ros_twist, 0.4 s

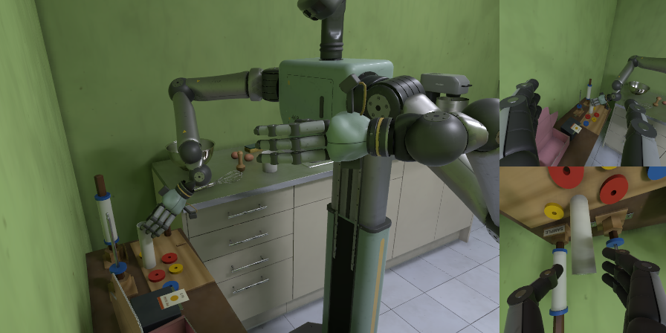R 564 -274 164, 73 -22 -65, 30 95 1, 60, tips 0 -40 145, 23 38 147, 0 38 147, -23 38 146. L 432 285 568, 46 -88 -7, -89 -46 0, 126, tips 0 76 145, 23 -74 147, 0 -74 147, -23 -74 147. Base. Camera 788 753 728, -48 -80 -35, -85 53 -4

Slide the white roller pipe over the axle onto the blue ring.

right_twist: {linear: {x: 0.039, y: -0.010, z: -0.091}, angular: {x: 0.00, y: 0.00, z: 0.00}}
right_gripper: {position: 0.061}
right_thumb: {thumb_x: 0.000, thumb_y: 0.000, thumb_z: 0.000}
right_index: {index_x: 0.000, index_y: 0.000, index_z: 0.000}
right_middle: {middle_x: 0.000, middle_y: 0.000, middle_z: 0.000}
right_ring: {ring_x: 0.000, ring_y: 0.000, ring_z: 0.000}
left_twist: {linear: {x: 0.000, y: -0.001, z: 0.000}, angular: {x: 0.00, y: 0.00, z: 0.00}}
left_gripper: {position: 0.126}
left_thumb: {thumb_x: 0.000, thumb_y: 0.000, thumb_z: 0.000}
left_index: {index_x: 0.000, index_y: 0.000, index_z: 0.000}
left_middle: {middle_x: 0.000, middle_y: 0.000, middle_z: 0.000}
left_ring: {ring_x: 0.000, ring_y: 0.000, ring_z: 0.000}
cmd_vel: {linear: {x: 0.000, y: 0.000}, angular: {z: 0.000}}
